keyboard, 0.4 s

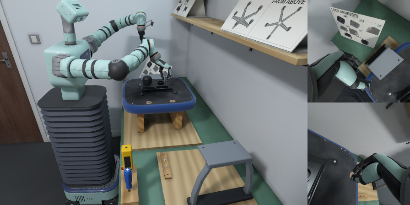R 64 408 1030, 0 100 -1, 93 0 -37, 5, tips 13 30 105, 20 48 106, 5 48 104. L -73 314 1417, 8 73 -67, 9 -68 -73, 52, tips 12 -7 104, 18 -72 105, 3 -71 105. Base. Camera 767, 0 48 88, 100 0 0

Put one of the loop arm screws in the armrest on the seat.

R> r32 w82 q16 x1 index 0 1 0 middle 0 0 1 L> x1
